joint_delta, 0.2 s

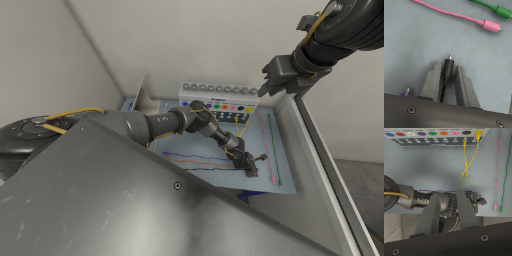R joints 127 14 -96 117 -69 15 -17, 463 -27 1351, 28 19 -94, 57 -82 0, 25. L joints 59 -11 -120 68 -18 -28 -87, 441 -197 866, 29 -53 -80, -88 -48 0, 21. Torso joints 931. Base. Head 28 58. Camera 111 32 1612, 46 25 -85, 47 -88 0

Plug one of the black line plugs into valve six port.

R500501500500500500499500 L499499500497500502500480 B500500500 E500499
